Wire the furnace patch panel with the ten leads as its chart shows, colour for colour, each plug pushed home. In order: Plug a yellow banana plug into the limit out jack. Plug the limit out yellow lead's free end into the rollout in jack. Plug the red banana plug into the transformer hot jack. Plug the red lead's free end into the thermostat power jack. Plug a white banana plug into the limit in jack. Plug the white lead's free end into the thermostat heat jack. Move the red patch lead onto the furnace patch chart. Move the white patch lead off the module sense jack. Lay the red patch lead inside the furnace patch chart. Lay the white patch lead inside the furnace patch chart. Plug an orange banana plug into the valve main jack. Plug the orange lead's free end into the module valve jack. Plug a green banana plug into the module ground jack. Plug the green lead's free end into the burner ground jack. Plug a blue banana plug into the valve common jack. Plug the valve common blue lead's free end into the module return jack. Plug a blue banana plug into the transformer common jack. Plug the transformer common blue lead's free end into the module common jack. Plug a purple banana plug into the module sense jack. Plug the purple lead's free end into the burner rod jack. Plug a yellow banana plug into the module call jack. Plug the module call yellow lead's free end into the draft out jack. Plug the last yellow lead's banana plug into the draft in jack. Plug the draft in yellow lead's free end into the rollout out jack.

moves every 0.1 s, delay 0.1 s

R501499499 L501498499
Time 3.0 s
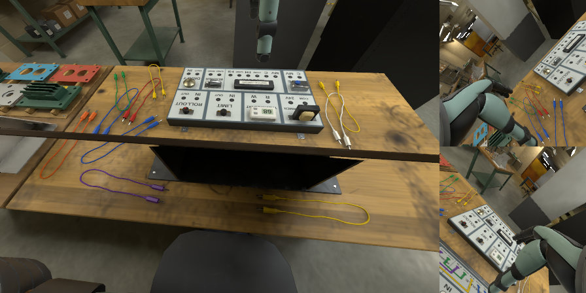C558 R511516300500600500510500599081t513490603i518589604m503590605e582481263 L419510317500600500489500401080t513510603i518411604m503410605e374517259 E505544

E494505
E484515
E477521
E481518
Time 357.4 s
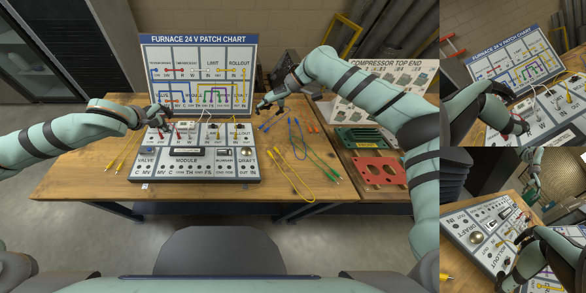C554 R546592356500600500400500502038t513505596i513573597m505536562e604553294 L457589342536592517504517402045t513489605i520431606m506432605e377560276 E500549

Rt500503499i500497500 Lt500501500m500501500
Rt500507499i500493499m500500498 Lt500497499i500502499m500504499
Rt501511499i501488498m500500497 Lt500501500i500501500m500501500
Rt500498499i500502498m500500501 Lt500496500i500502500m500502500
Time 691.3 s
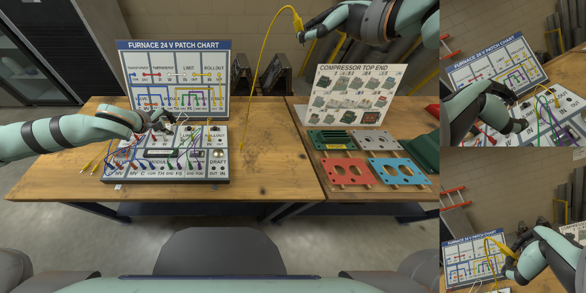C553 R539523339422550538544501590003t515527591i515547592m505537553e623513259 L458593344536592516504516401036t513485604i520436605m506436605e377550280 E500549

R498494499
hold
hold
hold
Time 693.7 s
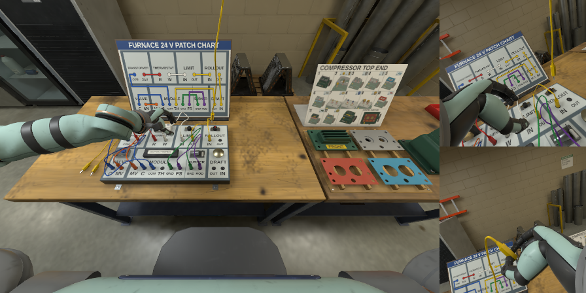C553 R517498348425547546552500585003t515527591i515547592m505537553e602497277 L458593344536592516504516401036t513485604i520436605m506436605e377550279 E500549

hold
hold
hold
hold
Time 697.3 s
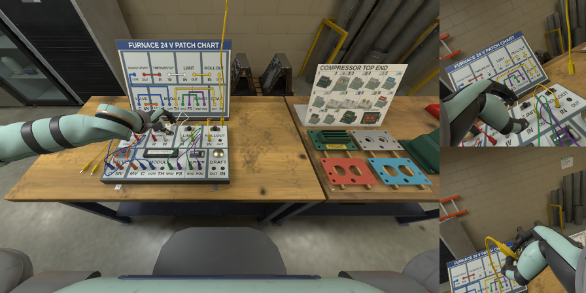C553 R517498348425547546552500585003t515527590i516547592m505537553e602497277 L458593344536592516504516401036t513485604i520436605m506436605e377550279 E500549

hold
hold
hold
hold
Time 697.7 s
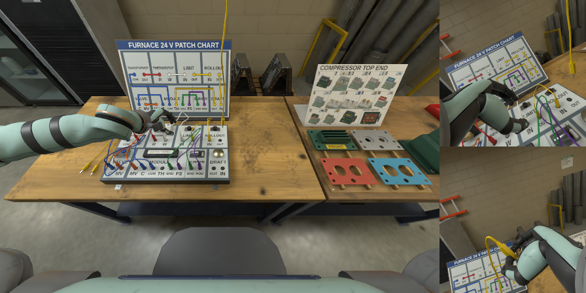C553 R517498348425547546552500585003t515527590i516547592m505537553e602497277 L458593344536592516504516401036t513485604i520436605m506436605e377550279 E500549

hold
hold
hold
hold
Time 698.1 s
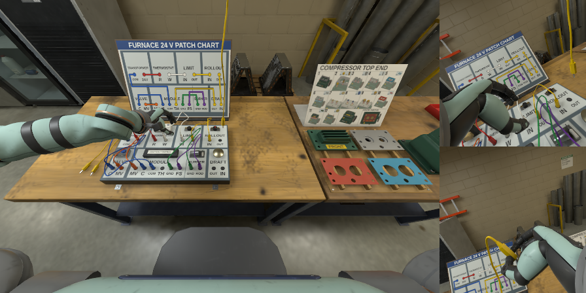C553 R517498348425547546552500585003t515527590i516547592m505537553e602497277 L458593344536592516504516401036t513485604i520436605m506436605e377550279 E500549

hold
hold
hold
hold
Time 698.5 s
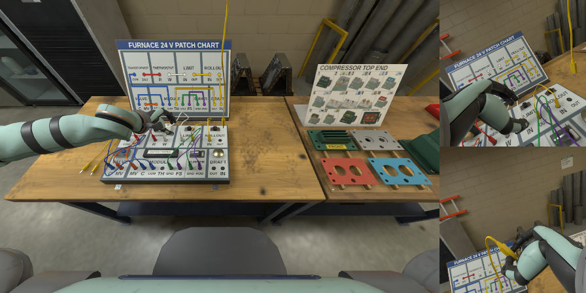C553 R517498348425547546552500585003t515527590i516547592m505537553e602497277 L458593344536592516504516401036t513485604i520436605m506436605e377550279 E500549

hold
hold
hold
hold
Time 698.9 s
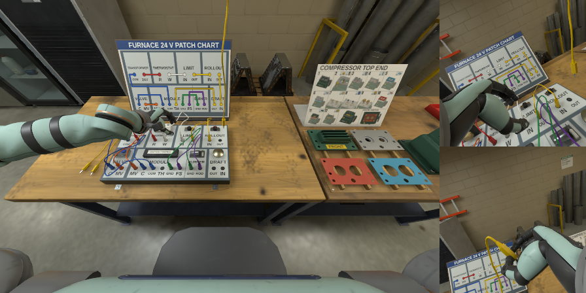C553 R517498348425547546552500585003t515527590i516547592m505537553e602497277 L458593344536592516504516401036t513485604i520436605m506436605e377550279 E500549

hold
hold
hold
hold
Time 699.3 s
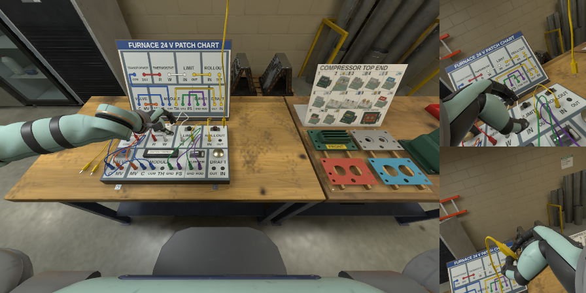C553 R517498348425547546552500585003t515527590i516547592m505537553e602497277 L458593344536592516504516401036t513485604i520436605m506436605e377550279 E500549

hold
hold
hold
hold
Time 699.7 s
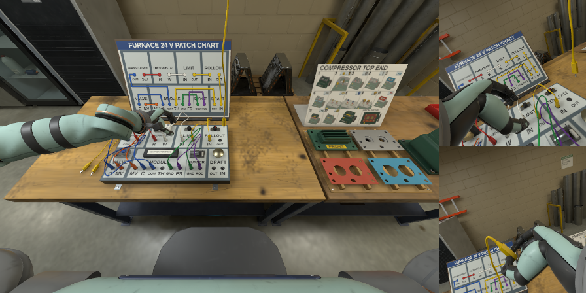C553 R517498348425547546552500585003t515527590i516547592m505537553e602497277 L458593344536592516504516401036t513485604i520436605m506436605e377550279 E500549

hold
hold
hold
hold
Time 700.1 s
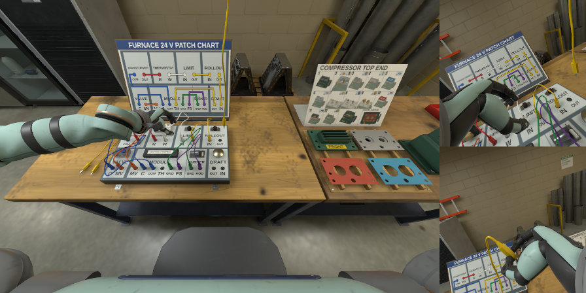C553 R517498348425547546552500585003t515527590i516547592m505537553e602497277 L458593344536592516504516401036t513485604i520436605m506436605e377550279 E500549

hold
hold
hold
hold
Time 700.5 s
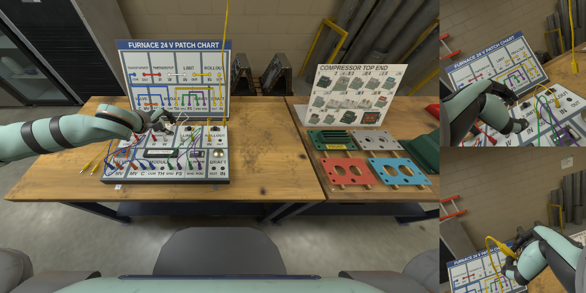C553 R517498348425547546552500585003t515527590i516547592m505537553e602497277 L458593344536592516504516401036t513485604i520436605m506436605e377550279 E500549

hold
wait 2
L510499502t500499500i500502500m500502500
L521501506t500496500
L532502511t500499500i500501500
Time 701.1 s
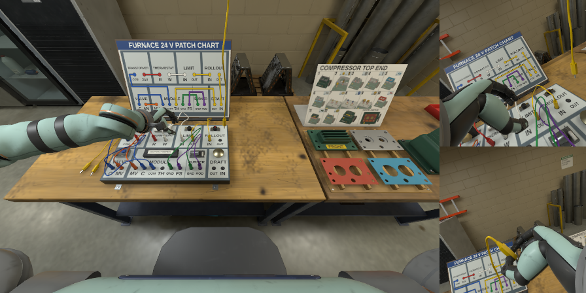C553 R517498348425547546552500585003t515527590i516547592m505537553e602497277 L461593345536592516504516401035t513485604i520437605m506437605e378551281 E500549

L540502513
L544503514
L544503514
L543502513e539509528
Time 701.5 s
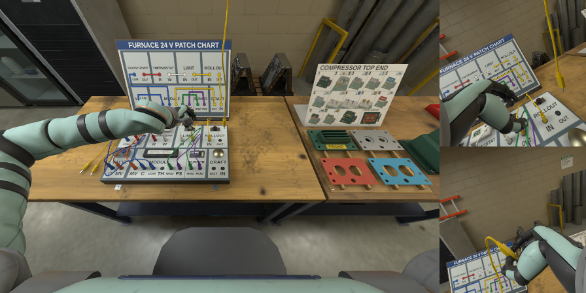C553 R517498348425547546552500585003t515527590i516547592m505537553e602497277 L478595351536592516504515401033t513484604i520438605m506438605e391558294 E500549

L542502512501500500500t500498500i500502500m500502500
L538501510
L532501507t500492499i499504499m500504499
L525500503t500499500i500501500m500501500
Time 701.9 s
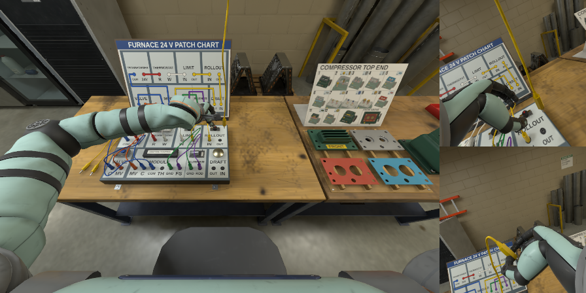C553 R517497348425547546552500585003t515527590i516547592m505537553e602497277 L496597356536592516504516401030t513482604i520439605m506439605e407562304 E500549

L519498500501500500500t500494499i500504499m500504499
R499498498 L514498499t500502501i500499501m500499501
L510498498m500499500
L505498498
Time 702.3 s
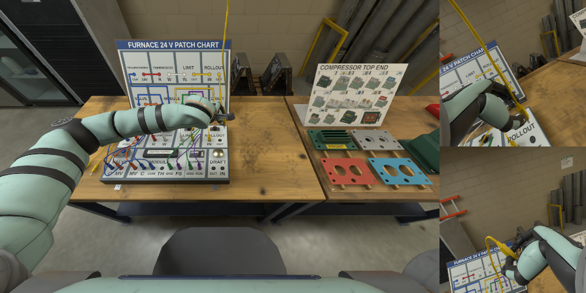C553 R517497348425547546552500585003t515527590i516547592m505537553e602497277 L504597356536592517504516401025t513479604i520441605m506441605e416564307 E500549

L501499499
hold
Lt500496500i500504500m500502501
Lt500494500i500507500m500504501
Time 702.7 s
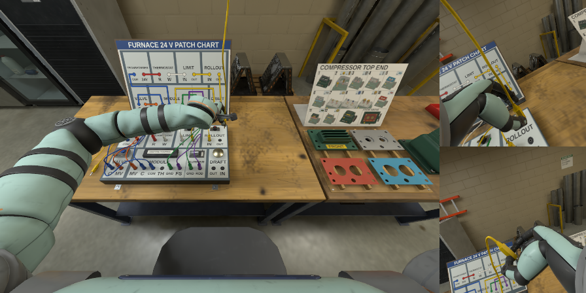C553 R517497348425547546552500585003t515527590i516547592m505537553e602497277 L505597356536592517504516401028t513481605i520440606m506440605e418564308 E500549

Lt500494500m500505500
Lt500495500i500507500m500506500
Lt500495500i500507500m500506500
Lt500495500i500507500m500506500
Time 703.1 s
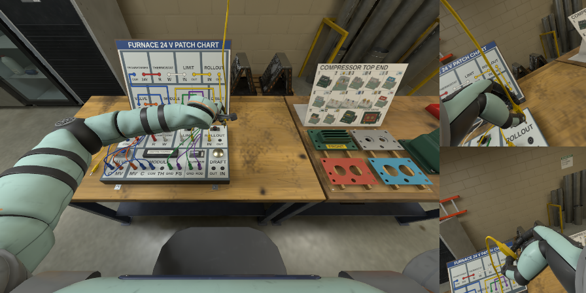C553 R517497348425547546552500585003t515527590i516547592m505537553e602497277 L505597356536592517504516401015t513475605i520448606m506446606e418564308 E500549

Lt500495499i500507499m500506499
Lt500495499i500507499m500506499
Lt500497499i500503499m500502499
Lt500490497i499504498m499504498
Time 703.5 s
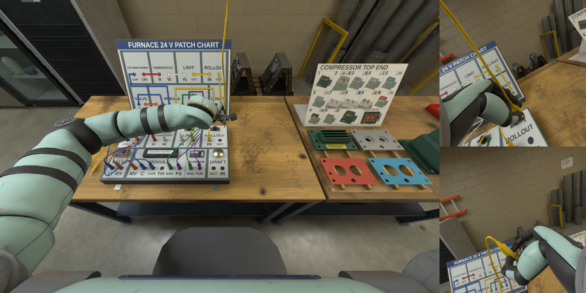C553 R517497348425547546552500585003t515527590i516547592m505537553e602497277 L505597356536592517504516401006t513472605i520454606m506451606e418564308 E500549

Lt501484494i498506497m499506496
Lt502482493i498507497m499507496
Lm500508497
Rt502507497i501494497 Lt501485494
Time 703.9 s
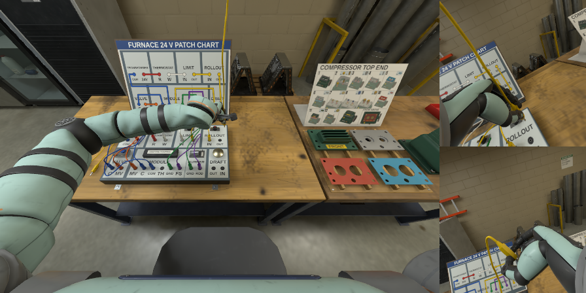C553 R517497348425547546552500585003t515527590i516547592m505537553e602497277 L505597356536592517504516401004t513469604i520455605m505451605e418564308 E500549

hold
Lm499509496
hold
hold
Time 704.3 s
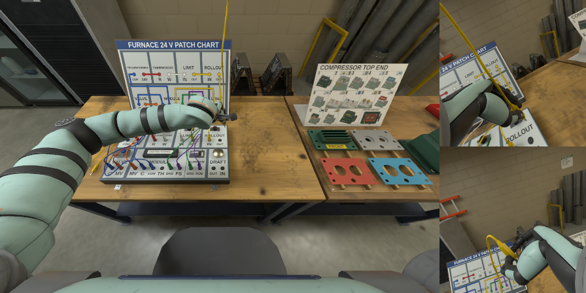C553 R517497348425547546552500585003t516527590i515547592m505537553e602497277 L505597356536592517504516401004t513469604i520455605m506451606e418564308 E500549

hold
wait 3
B498501500
B490504500
B478509500
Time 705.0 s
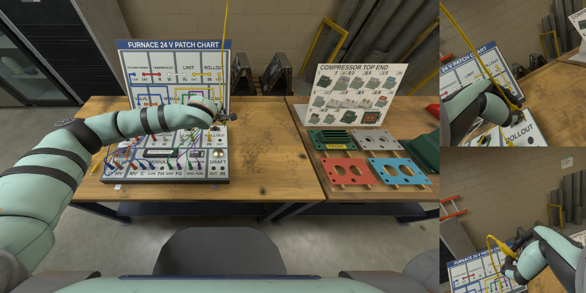C553 R517497348425547546552500585003t516527590i515547592m505537553e601497276 L505597356536592517504516401004t513469604i520455605m505451605e417564307 E500549

B465515500
B455519500
B450521500
B447523501
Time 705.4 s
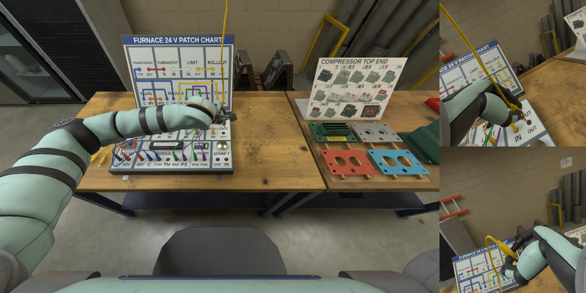C553 R517497347425547546552500585003t516527590i515547592m505537553e601497274 L505597355536592517504516401004t513469604i520455605m505451605e416564305 E500549

B448522501
B453520500
B461517500
B472512500
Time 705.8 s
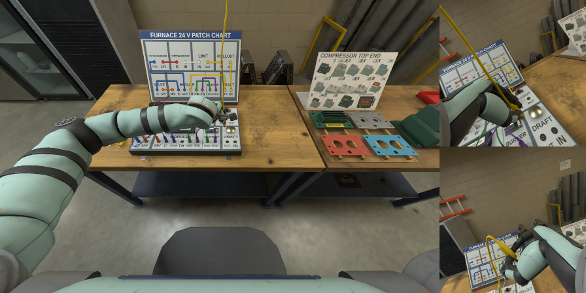C553 R517497348425547546552500585003t516527590i515547592m505537553e602498278 L505597357536592517504517401004t513469604i520455605m505451605e418564309 E500549

B485506500
hold
hold
hold
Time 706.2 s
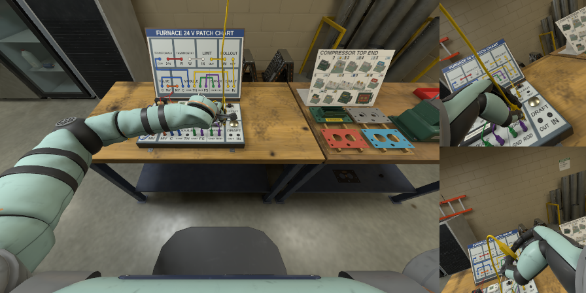C553 R517497349425547546552499585003t516527590i515547592m505537553e602498279 L505597357536592517504517402004t513469604i520455605m505451605e419564310 E500549

hold
hold
hold
hold
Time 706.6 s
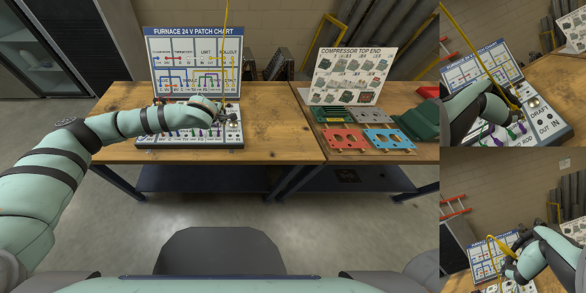C553 R517497348425547546552500586003t516527590i515547592m505537553e602497276 L505597356536592517504516401004t513469604i520455605m505451605e417564307 E500549

hold
hold
hold
R499498497
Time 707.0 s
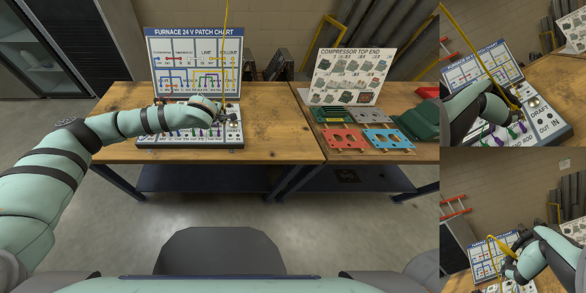C553 R517497348425547546552500585003t516527590i515547592m505537553e602497277 L505597357536592517504516401004t513469604i520455605m505451605e418564308 E500549

hold
Rt499507497i501493497
hold
hold
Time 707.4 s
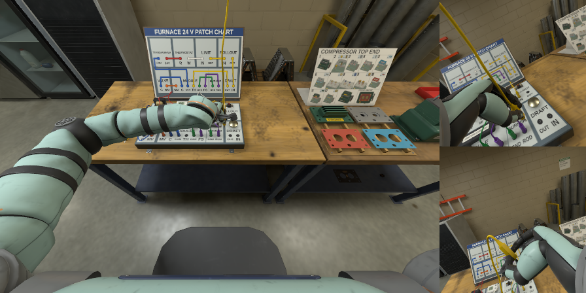C553 R517497348425547546552500585003t516527590i515547592m505537553e602497277 L505597356536592517504516401004t513469604i520455605m505451605e418564308 E500549

hold
Lt501486495m499509495
hold
hold
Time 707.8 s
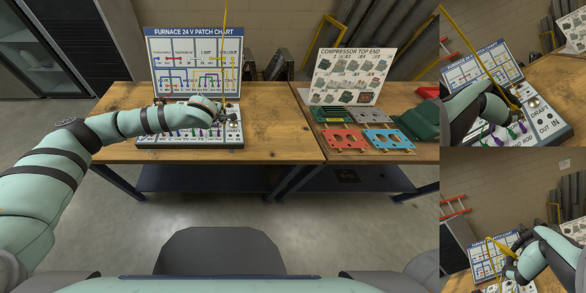C553 R517497348425547546552500585003t514527590i515547592m505537553e602497277 L505597356536592517504516401004t513469604i520455605m505451605e418564308 E500549

hold
R500504499 L495498499
R500511499 L490499501500500501500
R500521498 L481500503500501502500
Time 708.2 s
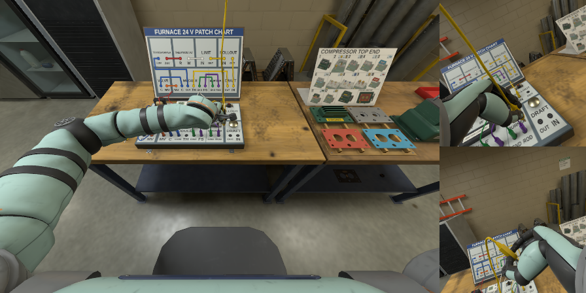C553 R517498348425547546552500585003t514527590i515547592m505537553e602498277 L504597356536592517504516401003t513470604i520455605m504452605e417564307 E500549

R501532498 L472500504500501503500
R501540498 L466500505500501503500
R501545498 L462500506500501504500
R501548498 L461500506500501504500
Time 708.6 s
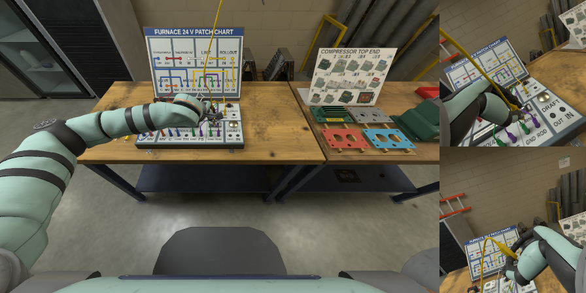C553 R518512348425547546552500585003t514527590i515547592m505537553e605503278 L493597359532593516502517401003t513470604i520455605m504452605e408562304 E500549

R502548498 L461500506500501504500e475490487
R502548498e507538517 L461501506500500504500e476489486
R502548498e509559523 L461503506500500504500t500485495
R503548499e507564519 L464506506500501503500e490496492
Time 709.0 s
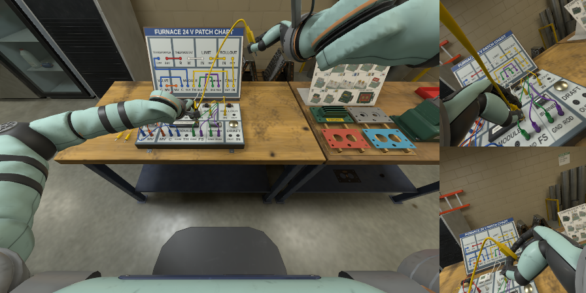C553 R519534347425547546552500585003t514527590i515547592m505537553e609515283 L476598362527595516500517401003t513470604i520455605m504452605e397558298 E500549

R503548499e504559512 L468510505500501503500
R502548498t502507497e504554506 L473515503
R502547498e502553501 L479518503
R502548498500499501500e501558496 L486522501
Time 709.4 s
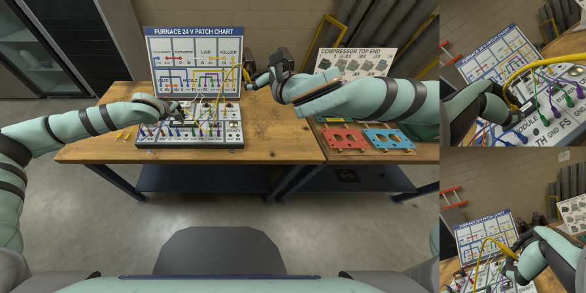C553 R520556347425547546552500585003t514527590i515547592m505537553e611540289 L461604365523596516498517401003t513470604i520455605m504452605e389558292 E500549

R502548498e499561491 L493523500
R502543498500500500500e497557488 L498521500
R502536499e496548486 L500518499
R502526498e496533488 L500512498
